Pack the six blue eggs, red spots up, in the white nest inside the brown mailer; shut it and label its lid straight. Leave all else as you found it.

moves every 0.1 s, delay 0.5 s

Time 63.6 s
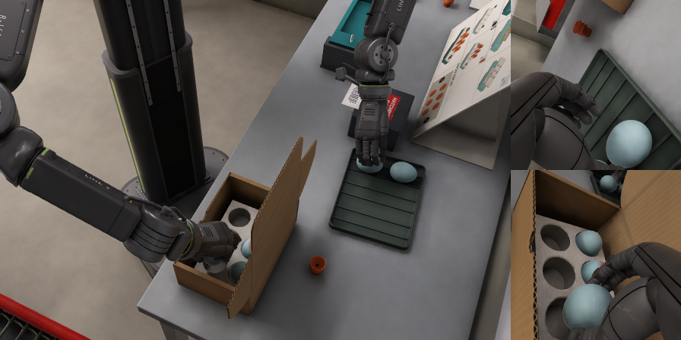C555 R482725365500600501589500546038t513513604i520564605m505564605r492536547l482535543e403647380 L561729427529595490534500594053t512493605i518428606m503428606r490427602l477427592e575636505

hold
L499499501
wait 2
R500506501 L501508500
R500512502 L503518500500499500500t500498500i499502500m500503500r500503500l500500499
R500516502 L504524500t500496500i499504500m500505500r500505500l500505499
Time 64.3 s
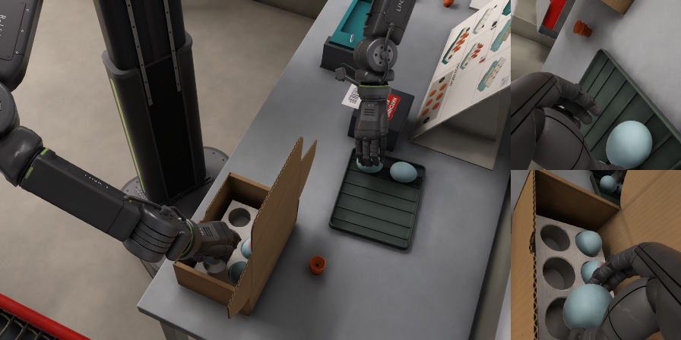C555 R482724365500600501589500546038t513513604i520564605m505564605r492536547l482535543e403647380 L560729427529595490534500594053t512493605i518428606m503428606r490427602l477427592e575636505

R500515501t500509499i500496500m500495500 L504523499t500496500m500505500l500507499
R499514501t500503500i500499500m500498500 L502515500t500496500i500503500m500505500r500505500
R499512501t500499500i500501500m500501500 L500508501t500496500i500504500m500505500r500505500l499501499
R499507501t500499500i500501500 Lt500496500i500505500
R499503501t500498500i500502500m500502500 Lt500500499i500501500m500501500r500503500l500501500
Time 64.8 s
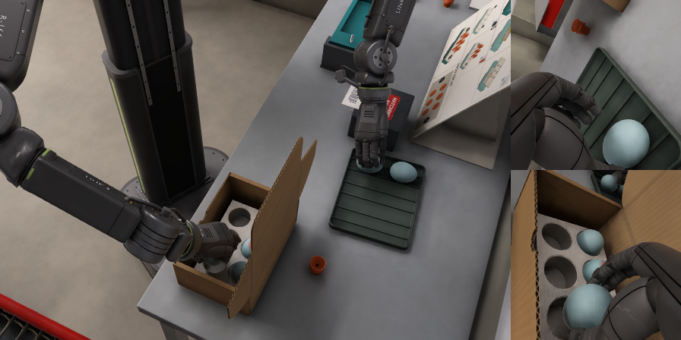C555 R482727365500600501589500546038t513513604i520564605m505564605r492536547l482535543e404649380 L561733427529595490533500594051t512493605i518429606m503429606r490429602l477428593e574639504

Rt500498500i500503500m500502500 Lt500496499i500502499m500501499r500504500l500504500
Rt500496500i500504500m500505500 Lt501491499i500504499m500503499
Rt500497500r500498502l500499503 Lt501489499i500506499
R499496501t500499500m500502500r500498505 L500496501
